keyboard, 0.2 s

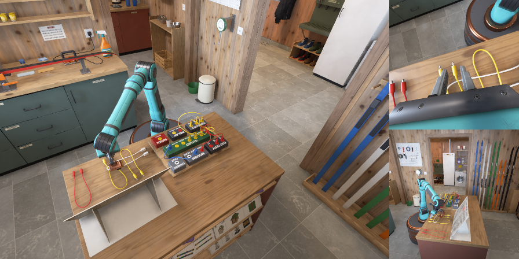R -447 926 782, -23 88 42, 87 -1 49, 30. Base. Camera 979, 3 67 74, 100 -4 0

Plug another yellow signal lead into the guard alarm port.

> f19 q1
